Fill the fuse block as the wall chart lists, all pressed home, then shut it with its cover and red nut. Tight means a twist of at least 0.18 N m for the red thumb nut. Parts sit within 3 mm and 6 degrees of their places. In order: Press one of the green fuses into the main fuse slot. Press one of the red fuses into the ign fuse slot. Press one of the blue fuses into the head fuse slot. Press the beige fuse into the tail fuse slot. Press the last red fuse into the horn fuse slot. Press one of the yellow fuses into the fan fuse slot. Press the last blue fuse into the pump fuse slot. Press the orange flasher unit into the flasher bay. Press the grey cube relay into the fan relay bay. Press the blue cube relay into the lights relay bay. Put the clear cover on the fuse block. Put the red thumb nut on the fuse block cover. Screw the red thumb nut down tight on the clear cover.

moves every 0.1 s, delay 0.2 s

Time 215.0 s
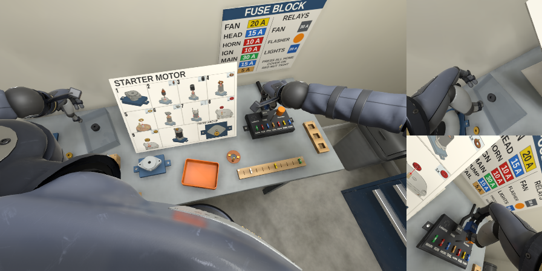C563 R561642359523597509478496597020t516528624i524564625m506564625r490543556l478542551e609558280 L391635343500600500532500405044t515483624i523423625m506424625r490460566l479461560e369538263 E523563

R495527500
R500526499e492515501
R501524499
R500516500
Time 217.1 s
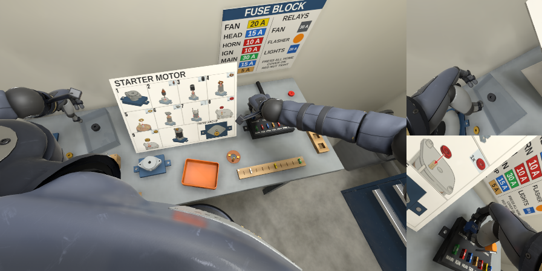C563 R555660360523597509476497597020t516529624i524564625m507564625r490543556l478542551e599572284 L391635343500600500532500405044t515483624i523423625m506424625r490460566l479461560e369538263 E523563

R501506499t504534485i497482494m499483493
R501510499t505540481i497479492m499481491
R500513499498500500500t506541480i497477491m498479490
R500515500
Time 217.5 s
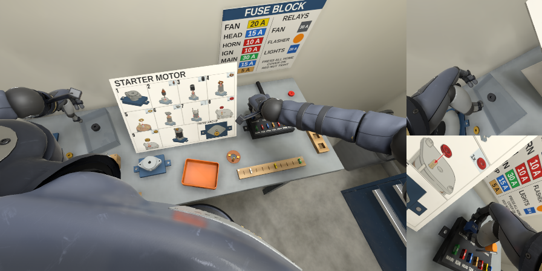C563 R555661360523597509476497597020t515529623i523564625m507564625r490543556l478542551e599572284 L391635343500600500532500405044t515483624i523423625m506424625r490460566l479461560e369538263 E523563

R501516498500500500500t507541479
R503517496502500501500t507542480i496479492
R503519497499501500500
R503519499496501499500
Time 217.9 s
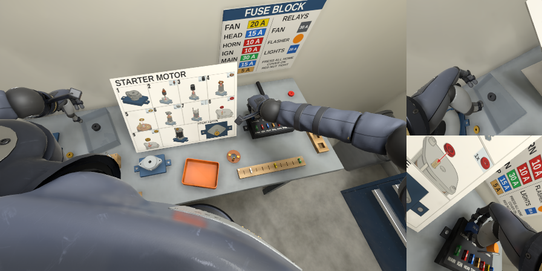C563 R555662361523597509476497597019t513528624i524562625m502562624r490543556l478542551e599574285 L391635343500600500532500405044t515483624i523423625m506424625r490460566l479461560e370538264 E523563

R504518499498500500500e495506501
R504517496502500501500e501509495
R504517497
R504516498498500500500
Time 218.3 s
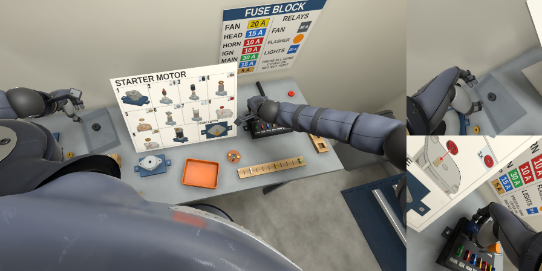C563 R555663361523597510476496597019t512528624i521563625m501562624r490543556l478542551e598574285 L391635343500600500532500405044t515483624i523423625m506424625r490460566l479461560e370538264 E523563

R504511499
R504506499
R504501500
R503497500499501500500
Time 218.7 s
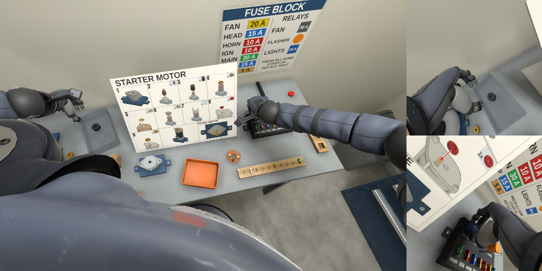C563 R555663361523597510476496597019t513528624i521563625m501562624r490543556l478542551e598574284 L391636343500600500532500405044t515483624i523423625m506424625r490460566l479461560e370538264 E523563

R503497500
hold
hold
hold
R500499499500500500500
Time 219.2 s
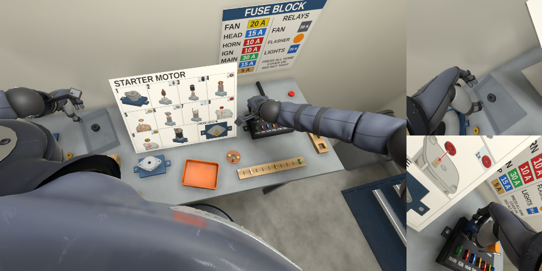C563 R555663359523597508476498597019t514529624i522564625m501563625r490543556l478542551e598573283 L391635343500600500532500405044t515483624i523423625m506424625r490460566l479461560e369538263 E523563

Rt506541480i499478491m504479490
hold
hold
hold
hold
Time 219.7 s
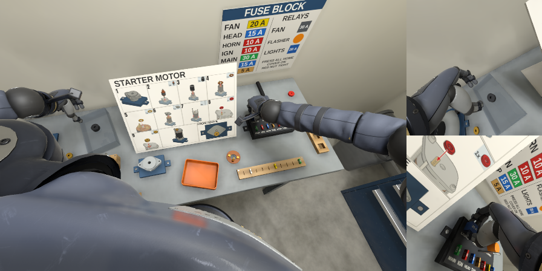C563 R555663360523597508476498597019t516529624i525563625m507563625r490543556l478542551e598573283 L391635343500600500532500405044t515483624i523423625m506424625r490460566l479461560e369538263 E523563

R500499499500500500500
Rm497478488
hold
hold
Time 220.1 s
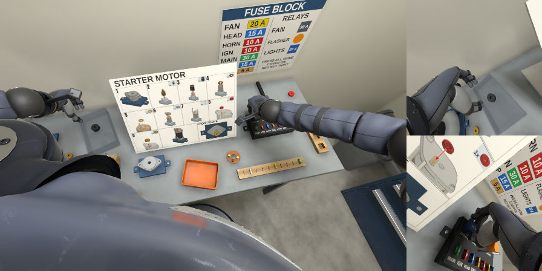C563 R555663360523597508477497597019t516528624i526563625m508563625r490543556l478542551e598573283 L391636343500600500532500405044t515483624i523423625m506424625r490460566l479461560e369538263 E523563

Rt505542479m505481490
Ri494475490m505490495
hold
Rt501539480i492474489m503489494
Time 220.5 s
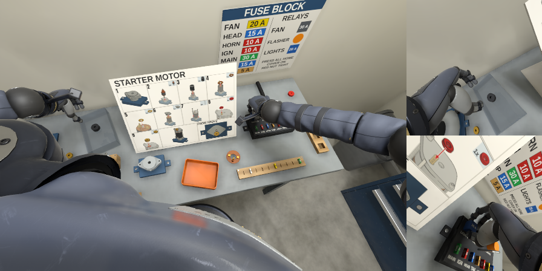C563 R556663360523597508477497597015t517531624i527565626m501556623r490543556l478542551e598573283 L391635343500600500532500405044t515483624i523423625m506424625r490460566l479461560e369538263 E523563

R495500500t499529488i492481493m501492496
Rt499509498i500494499m500497499
Rt499499500i506500500m499501500
Rt499498500i502502500m499502500
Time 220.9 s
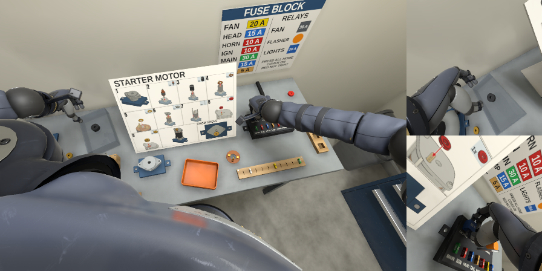C563 R556663360523597508478497597015t520531624i524565626m505557623r490543556l478542551e599573283 L391635343500600500532500405044t515483624i523423625m506424625r490460566l479461560e369538263 E523563

Rt499498499i502504499m499504500
Rt499497499i501504499m499506500
Rt497491500i499507500m500515501r500499502l500499501
Rt497493500i496505500m501517501r500498506l501498505
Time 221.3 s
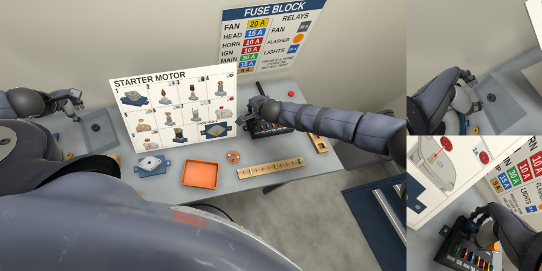C563 R556663360523597508477498597022t519527624i529568625m503559623r490543556l478542551e599573283 L391635343500600500532500405044t515483624i523423625m506424625r490460566l479461560e369538263 E523563

Rt497496501m504516501r500499504l500498504
Ri497500500m503504501r500498506l501499506
R501498500m502498501r500499505 L500502500
R502488500t499501500l501500504 L502510500
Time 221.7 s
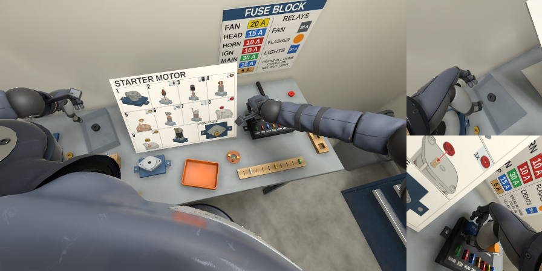C563 R555662360523597508476497597041t516520624i525574625m505577625r490542561l478540555e599573283 L391636343500600500532500405044t515483624i523423625m506424625r490460566l479461560e369538263 E523563

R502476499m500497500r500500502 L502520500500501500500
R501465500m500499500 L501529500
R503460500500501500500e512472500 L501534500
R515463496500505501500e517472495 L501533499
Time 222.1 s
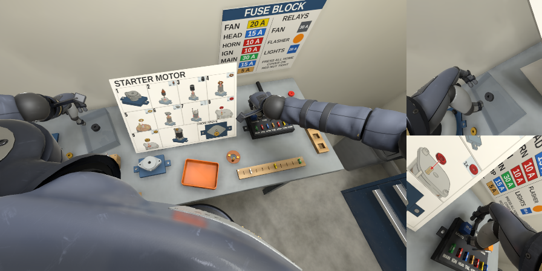C563 R555655360523597508476497597038t515520624i524573625m506574625r490540566l479539560e600570283 L391642343500600500532500405044t515483624i523423625m506424625r490460566l479461560e369540266 E523563

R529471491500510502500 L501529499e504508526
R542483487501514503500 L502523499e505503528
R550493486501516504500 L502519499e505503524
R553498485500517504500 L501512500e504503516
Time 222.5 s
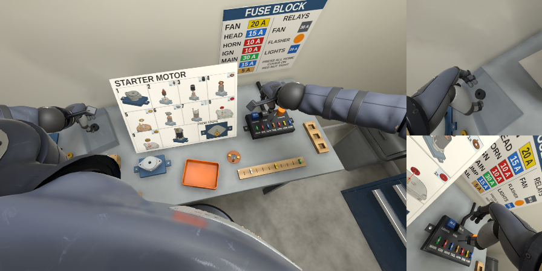C563 R564640357522597507487496599038t515520624i524573625m506574625r490540566l479539560e609559280 L392656343500600500531500405044t515483624i523423625m506424625r490460566l479461560e370545275 E523563

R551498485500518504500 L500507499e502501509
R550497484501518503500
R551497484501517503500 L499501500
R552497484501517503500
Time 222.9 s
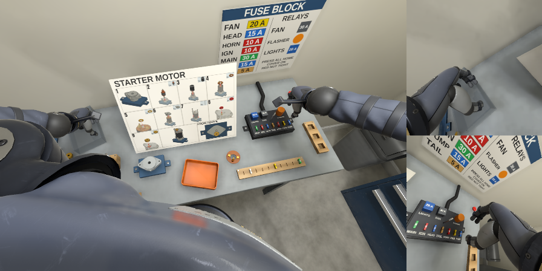C563 R586640351517599503513495599038t515520624i524573625m506573625r490540566l479539560e620558269 L392661343500600500531500405044t515483624i523423625m506424625r490460566l479461560e372546283 E523563

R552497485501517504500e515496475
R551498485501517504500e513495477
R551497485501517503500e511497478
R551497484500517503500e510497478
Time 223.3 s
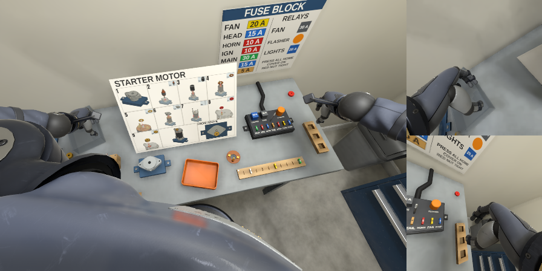C563 R606638345513599501536495593038t515520624i524573625m506573625r490540566l479539560e628557257 L392661343500600500532500405044t515483624i523423625m506424625r490460566l479461560e372547283 E523563

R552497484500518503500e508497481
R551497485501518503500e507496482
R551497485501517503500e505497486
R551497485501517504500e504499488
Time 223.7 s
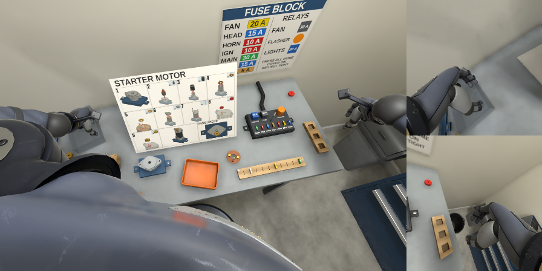C563 R629637338507600499559497581038t515520624i524573625m506573625r490540566l479539560e632556247 L392661343500600500531500405044t515483624i523423625m506424625r490460566l479461560e372546283 E523563

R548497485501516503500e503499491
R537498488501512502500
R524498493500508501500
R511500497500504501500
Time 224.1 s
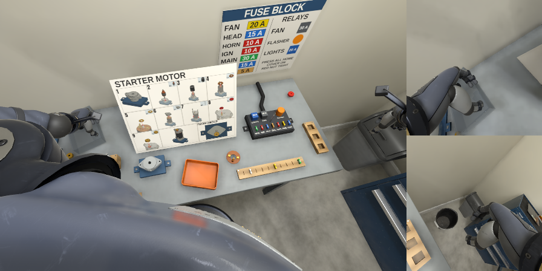C563 R651637331501600499578499563038t515520624i524573625m506573625r490540566l479539560e634556241 L392661343500600500531500405044t515483624i523423625m506424625r490460566l479461560e372547284 E523563

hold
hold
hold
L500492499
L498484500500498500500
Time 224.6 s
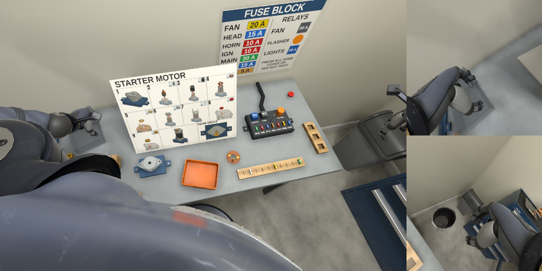C563 R657636329500600500582500557038t515520624i524573625m506573625r490540566l479539560e634556240 L392661343500600500531500405044t515483624i523423625m506424625r490460566l479461560e372547284 E523563

L493483501500493500500
L487487502500488500500
L483493503500484500500
L482499503500483500500
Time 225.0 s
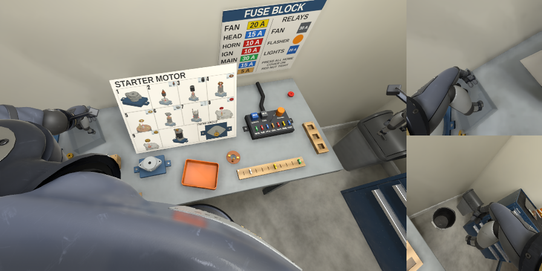C563 R657636330500600500582500557038t515520624i524573625m506573625r490540566l479539560e634556241 L390656343500600500536500407044t515483624i523423625m506424625r490460566l479461560e371545280 E523563

L483501503500484500500
L483501504500484500500
L483500504500483500500
L484500503500484500500
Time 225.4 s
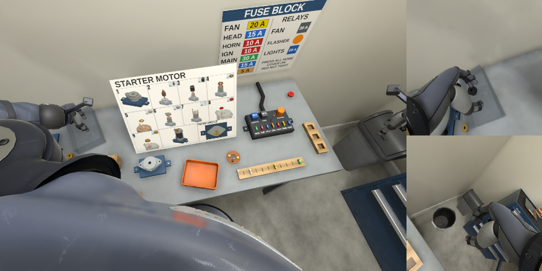C563 R657636329500600500582500557038t515520624i524573625m506574625r490540566l479539560e634556241 L383655344500600500557500418044t515483624i523423625m506424625r490460566l479461560e371545279 E523563

L488500502500488501500
L492501501500492501500
L496501501500496500500
hold
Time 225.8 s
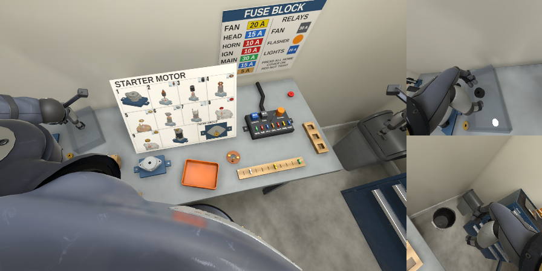C563 R657636330500600500582500557038t515520624i524573625m506573625r490540566l479539560e634556241 L376655345500600500574500433044t515483624i523423625m506424625r490460566l479461560e371545282 E523563

hold
L500499499
L500500499
L499504500
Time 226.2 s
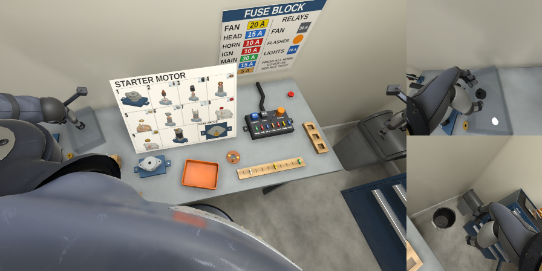C563 R657636329500600500582500557038t515520624i524573625m506574625r490540566l479539560e634556241 L375655346500600500577500436044t515483624i523423625m506424625r490460566l479461560e372546283 E523563

L499508500
L500511500
L500513500
L500510500
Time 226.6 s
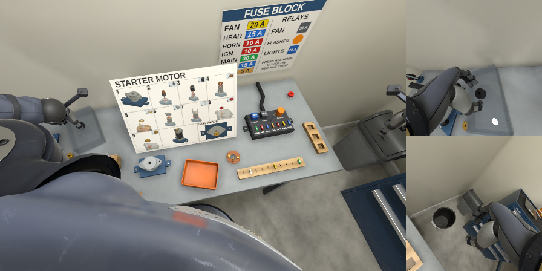C563 R657636330500600500582500557038t515520624i524573625m506574625r490540566l479539560e634556241 L375657346500600500577500436044t515483624i523423625m506424625r490460566l479461560e372546284 E523563

L500506500
hold
hold
L500500500
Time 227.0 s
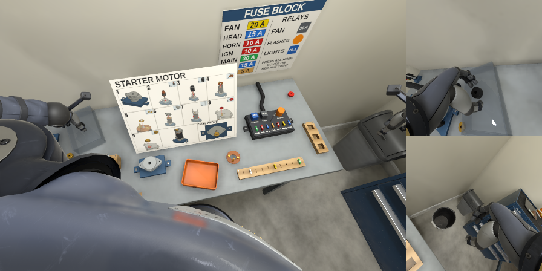C563 R657636329500600500582500557038t515520624i524573625m506573625r490540566l479539560e634556240 L375661346500600500577500436044t515483624i523423625m506424625r490460566l479461560e373548288 E523563

hold
Lt500496500i500504500m500503500
Lt500495500m500504500
Li500504500m500504500
Lt500496500i500504500m500504500
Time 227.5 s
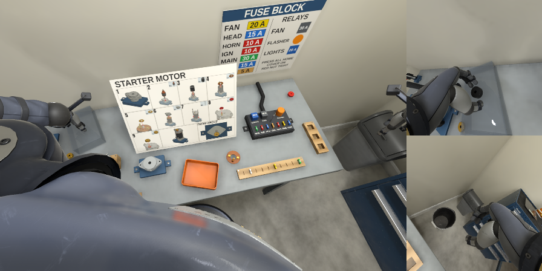C563 R657636329500600500582500557038t515520624i524573625m506573625r490540566l479539560e634556241 L375661346500600500577500436040t515481624i523426625m506426625r490460566l479461560e373548288 E523563

Lt500497500i500504500m500504500
Lt500497500i500504500m501504500
Lt500497500i500504500m501504500
Lt500496500i500504500m500504500
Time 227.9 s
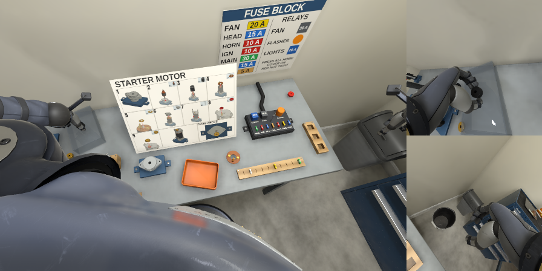C563 R657636330500600500582500557038t515520624i524573625m506573625r490540566l479539560e634556241 L375661346500600500577500436031t515476624i523431625m506431625r490460566l479461560e373548288 E523563

Li500505500m500504500
Lt500501500i500499500m500502500
Lt501491498i500503499m500503499r500500499l500500499
Lt502481495i499508498m499507497r500500497l500500497
L500499500t502474491i498512496m499511495l501500497
L500493500t502477492r500500497
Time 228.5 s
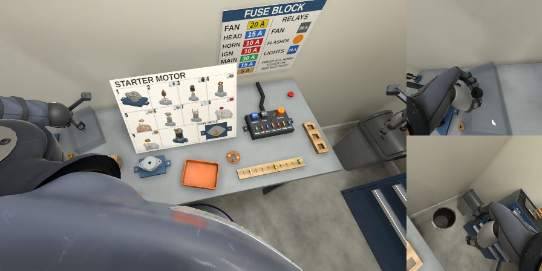C563 R657636330500600500582500557038t515520624i524573625m506573625r490540566l479539560e634556241 L375661346500600500577500436025t515474624i524434625m507435625r490460566l479461560e373548288 E523563

L500483500500501500500t502477492i498513496m500512495r500500497l501499498
L500464499r500500497l500500498
L501447499500502500500r500500497l500500498
L503437498500504500500r500500497l500500498
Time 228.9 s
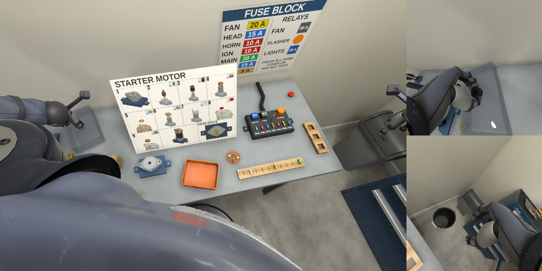C563 R657636329500600500582500557038t515520624i524573625m506574625r490540566l479539560e634556240 L375658345500600500576500435021t515471624i524435625m506435625r490460562l479460556e372546285 E523563

L506435498500505500500
L509435499500506500500r500499498l500499498
L513436500500508500500
R500500500 L519438499500509500500e504486473
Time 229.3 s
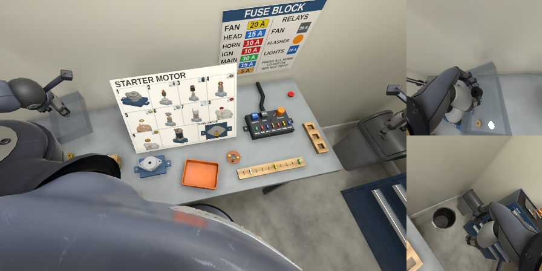C563 R657636330500600500582500557038t515520624i524573625m506573625r490540566l479539560e634556241 L376633345500600500573500432021t515471624i524435625m506436625r490460559l479460553e369538267 E523563

L525440499499510500500r499499499l500499499e503490477
L532443500500512500500
L538447501500513500500
L545453502500513499500i498513496r500499499
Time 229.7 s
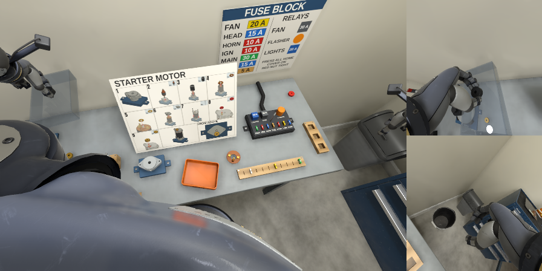C563 R657635329500600500582500557038t515520624i524573625m506573625r490540566l479539560e635556240 L384604345499600500564500423021t515471624i524435625m506436625r490459557l478459552e371531254 E523563

L550459503500514499500
L555465504500515500500e496509525
L558470504500515500500e497513538
L561476504500515499500e500515549
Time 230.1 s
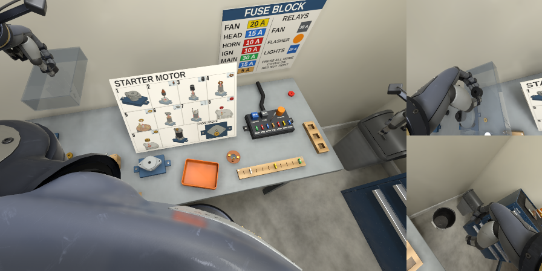C563 R657635329500600500582500557038t515520624i524573625m506573625r490540566l479539560e634556240 L400585345500600500549500413021t515471624i524435625m506436625r490458556l478458551e371529255 E523563

L563481504499516499500e503518558
L564486504499516499500e511522568
L565490504500515500500e521528576
L566494503500515500500
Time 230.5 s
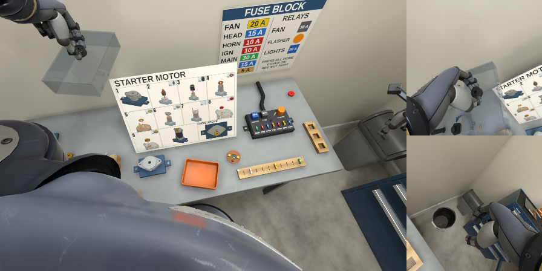C563 R657635329500600500582500557038t515520624i524573625m506573625r490540566l479539560e635555240 L430572347499600500525500403021t515471624i524435625m506436625r490458556l478458551e371536276 E523563

L566498503500515499500
L567501502500515499500
L567503501500515500500e553516558
L566504500500516500500e551505546
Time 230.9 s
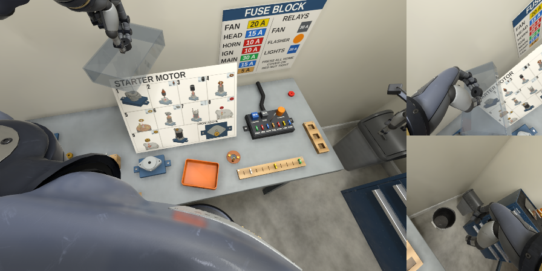C563 R657636329500600500582500557038t515520624i524573625m506573625r490540566l479539560e635555240 L458570348500600500502500400021t515471624i524435625m506436625r490458556l478458551e384549309 E523563

L566505500500516500500e549499538
L565508499500516499500e548496530
L565510499500516499500e549502526
Re500498501 L564512499501517499500e550506521
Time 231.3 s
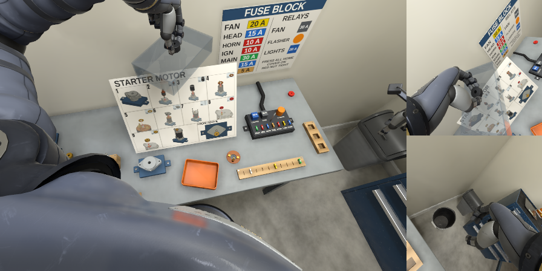C563 R657635329500600500582500557038t515520624i524573625m506573625r490540566l479539560e634555240 L487571349499600499479499402021t515471624i524435625m506436625r490458556l478458551e407553331 E523563

L564515499501517499500e549509516
L563517499500517499500e548510511
L562522499500517499500e544512508
L560525500500516499500
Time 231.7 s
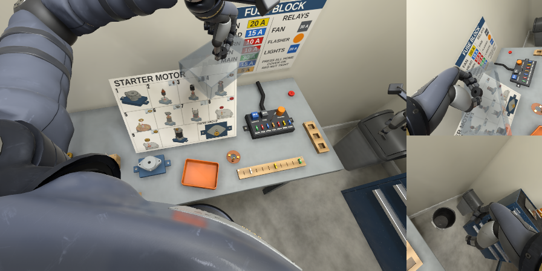C563 R657635329500600500582500557038t515520624i524573625m506574625r490540566l479539560e634555240 L515577349499600500455500411021t515471624i524435625m506436625r490458556l478458551e429554341 E523563

L558529501500516499500
L555533503500515499500
L552539505500515499500
L547545507500514498500
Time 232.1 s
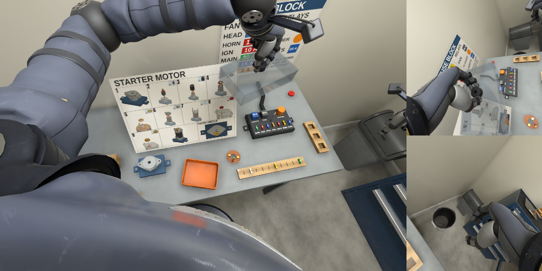C563 R657635329500600500582500557038t515520624i524573625m506574625r490540566l479539560e634554241 L542587349499600500434499425021t515471624i524435625m506436625r490458556l478458551e449559343 E523563

L541550509500512498500e526521491
L532555510500510499500e522522490
L524559511501508499500e518526488
L516563510500505498500e513528487
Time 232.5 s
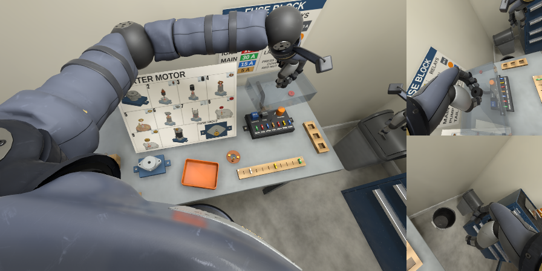C563 R657635329500600500582500557038t515520624i524573625m506573625r490540566l479539560e634555241 L563607351499600500420499440021t515471624i524435625m506436625r490458556l478458551e464568340 E523563

L510562508500503498500e509526487
L503553505
L500538502
L498521502
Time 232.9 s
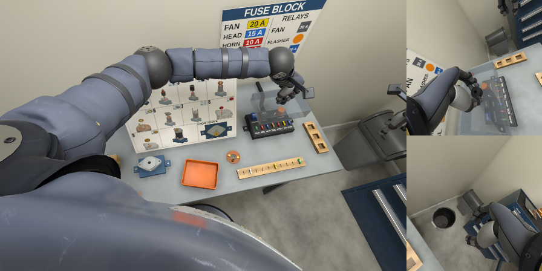C563 R657636329500600500582500557038t515520624i524573625m506573625r490540566l479539560e634555241 L572633355499600500415499447021t515471624i524435625m506436625r490458556l478458551e471579335 E523563

L499508501
hold
L499500500
hold
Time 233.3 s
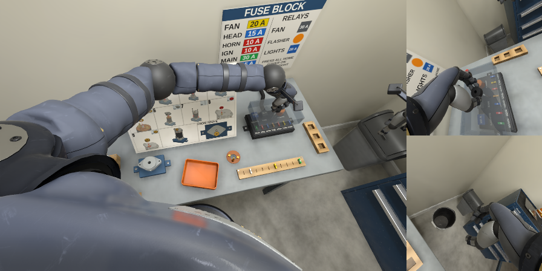C563 R657636329500600500582500557038t515520624i524573625m506573625r490540566l479539560e634555241 L572644356500600500415500448021t515471624i524435625m506436625r490458556l478458551e472584332 E523563

hold
L500502499500500499500
L500505499
L500507499499500499500
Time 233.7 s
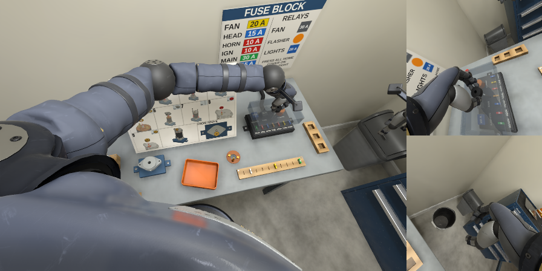C563 R657636329500600500582500557038t515520624i524573625m506573625r490540566l479539560e634555241 L572644356500600500415500447021t515471624i524435625m506436625r490458556l478458551e472584332 E523563

L500508499
L499510500
L500511500
L500510500
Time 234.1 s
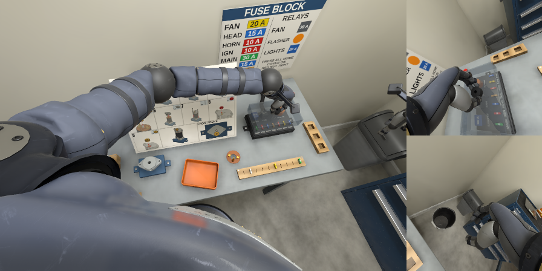C563 R657636329500600500582500557038t515520624i524573625m506573625r490540566l479539560e634555241 L572647355501600499415501447021t515471624i524435625m506436625r490458556l478458551e472586331 E523563

L499508500
L499505499
Lt501477492i498514496m500511496r500499499
L500500500
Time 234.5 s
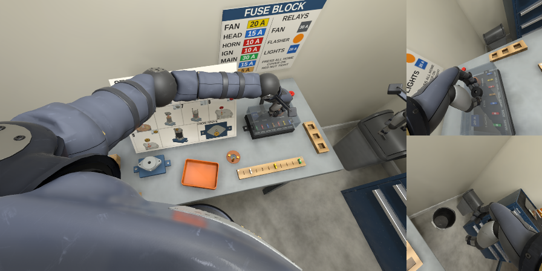C563 R657636329500600500582500557038t515520624i524573625m506573625r490540566l479539560e634555241 L572652355501600499415501448021t515471624i524435625m506436625r490458556l478458551e473588330 E523563

hold
hold
L500499500501497500500
L500499501501494500500
